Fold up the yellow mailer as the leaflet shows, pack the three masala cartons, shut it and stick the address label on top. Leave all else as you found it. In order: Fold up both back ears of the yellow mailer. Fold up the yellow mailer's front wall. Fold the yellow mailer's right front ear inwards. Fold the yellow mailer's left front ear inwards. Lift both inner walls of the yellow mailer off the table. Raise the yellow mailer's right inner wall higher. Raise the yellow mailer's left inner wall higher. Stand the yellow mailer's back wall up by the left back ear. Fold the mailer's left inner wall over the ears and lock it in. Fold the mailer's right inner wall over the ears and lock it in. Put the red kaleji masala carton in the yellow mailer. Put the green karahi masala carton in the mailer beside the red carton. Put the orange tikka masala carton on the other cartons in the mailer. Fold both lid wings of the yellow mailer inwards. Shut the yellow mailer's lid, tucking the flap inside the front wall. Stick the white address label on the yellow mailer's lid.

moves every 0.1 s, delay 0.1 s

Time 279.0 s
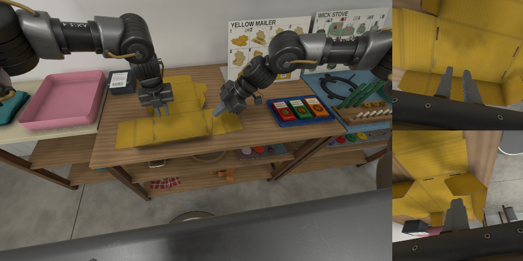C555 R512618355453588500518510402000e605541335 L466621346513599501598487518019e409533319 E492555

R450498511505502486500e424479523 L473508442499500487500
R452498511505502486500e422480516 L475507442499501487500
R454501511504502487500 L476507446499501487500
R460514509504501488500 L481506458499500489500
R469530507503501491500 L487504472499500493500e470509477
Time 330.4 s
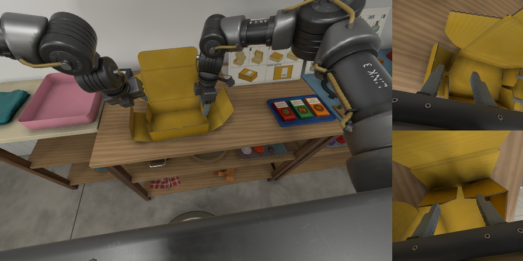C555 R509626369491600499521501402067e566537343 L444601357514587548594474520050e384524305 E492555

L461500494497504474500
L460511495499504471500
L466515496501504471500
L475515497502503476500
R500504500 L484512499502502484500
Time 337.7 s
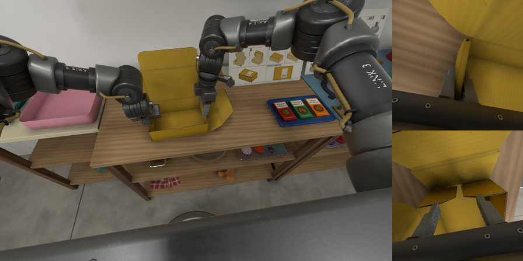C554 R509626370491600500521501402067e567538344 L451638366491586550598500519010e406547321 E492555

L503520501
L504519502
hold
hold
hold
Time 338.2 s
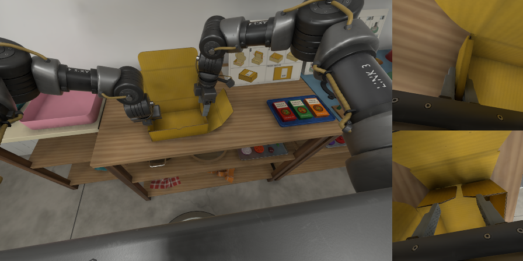C554 R509626370491600500521501402067e567538344 L451640366491588547598500519010e407548322 E492555

R501495501499500500495
R501483501
R500465502 L503514503
R501454503500498500500e502462491
R508454504503489498500e503456488
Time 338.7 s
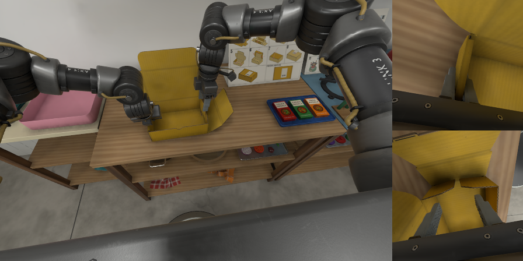C554 R509613369491600499522501402062e567529342 L451640366491588547598500519009e406548321 E492555

R515461504506478497500e508459487
R522476506509468496500e516469488
R527490508512461495500
R528499509513459496500
R529501511513458498500e540497493
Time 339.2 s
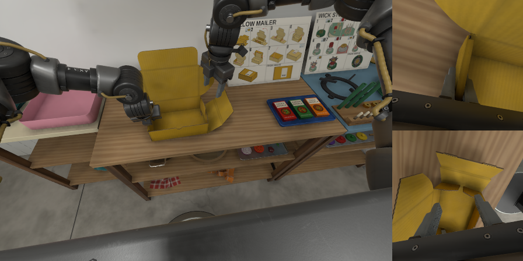C554 R520601371494599514571514431062e577514337 L451639366491588547598500519009e406548322 E492555

R529503515513458503500
R529505519512458507500
R529507520512459509500
R530510519512460511500
R532520517508470517500
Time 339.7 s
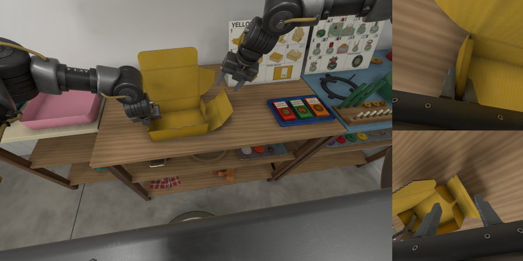C554 R535604378469592523595532500062e606522331 L451640366491588547598500519009e406548321 E492555

R533529514503482522500e558546479
R528529510500492520500e544540481
R519522506499498515500e526528487
R508512504499500508500
R502505503
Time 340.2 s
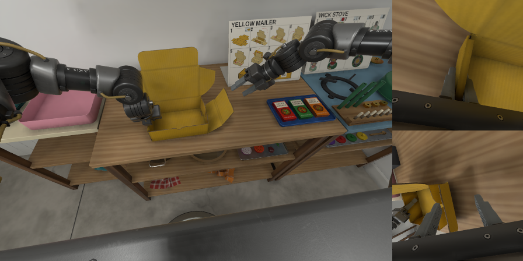C554 R546614382441579518581557515062e624538323 L451640366491588547598500518009e406548321 E492555

hold
hold
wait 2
R499503504
R499503505
hold
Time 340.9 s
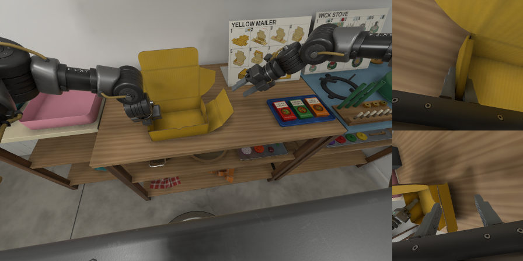C554 R546615382441579518581557515062e624538324 L451640366491588547598500518009e406548321 E492555

R499502503
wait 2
R499517500498501505500
R498531497497501509500
R493537497498501510500
R484530498499501510500
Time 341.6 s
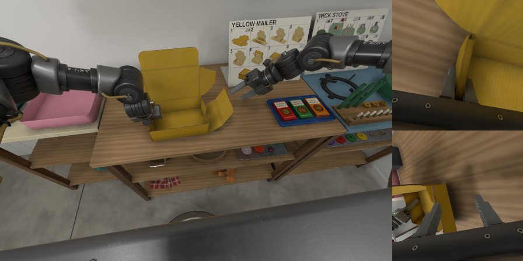C554 R545622381435574517576563513062e626547323 L451640366491588547598500518009e406548321 E492555

R470517496500501508500
R462505495500501506500
R463503495
R468506497
R474507498499500500500e484502512
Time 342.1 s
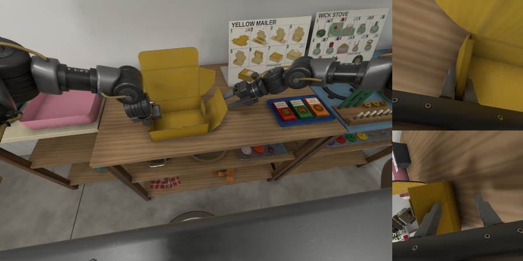C554 R529628378428567517569571512062e621554328 L451640366491588547598500518009e406548321 E492555

R477505498
R479502498
R482500499
R484495499502501498500
R487492500504503496500
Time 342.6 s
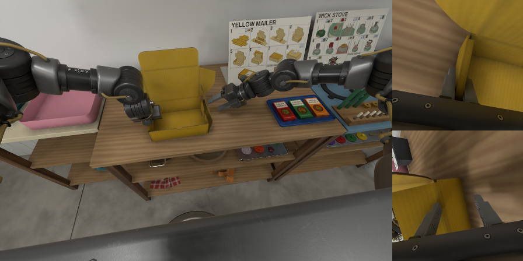C554 R519629377428568517570571512062e615554331 L451640366491588546598500518009e406548321 E492555

R487491501505503494500
R485493502505503492500
R482494503505504491500
R480495503506504491500
R480498503507504491500
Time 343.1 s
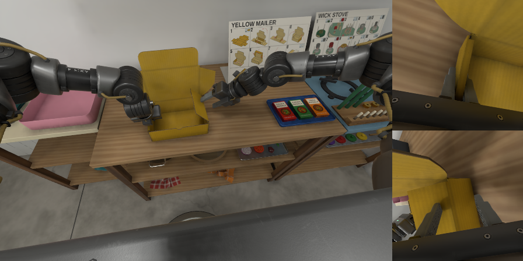C554 R512624376438574528578561513062e607548336 L451640366491588546598500518009e406548321 E492555

R480502503508504489500e467486513
R483505503507503488500e462483513
R487508503507502486500e459483512
R492516502506502481500e450486512
R496521502506501478500
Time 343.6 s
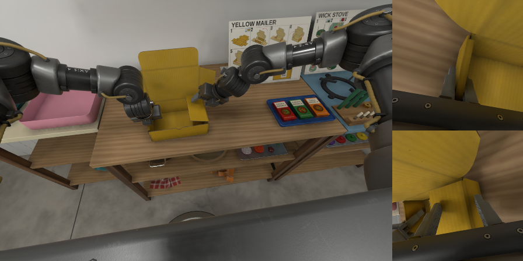C554 R504624376456580541590541516062e587540342 L451640366491588546598500518009e406548321 E492555

R498523503505501477500
R501523503504501479500
R505520503503500482500
R510518504502500486500
R514515505501500490500
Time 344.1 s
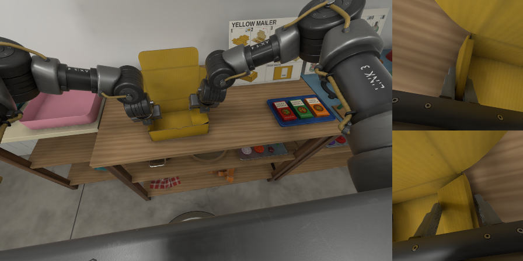C554 R505634377485586548598508518062e565539344 L452640366491588546598500518009e407548321 E492555

R514512504
R510508504
R505504503500500499500
hold
hold
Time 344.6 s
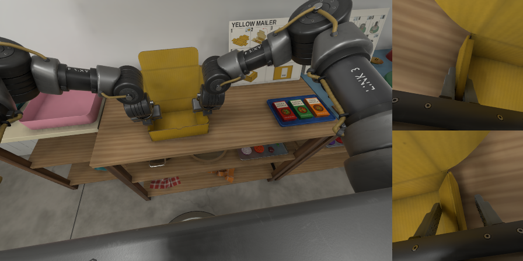C554 R509637377490587549598501517062e565540344 L452640366491588546598500518009e406548322 E492555

R500503502500500500460
R500503502500500500460
R500503502500500500460
R502502503500501499461
R503502503500501499500
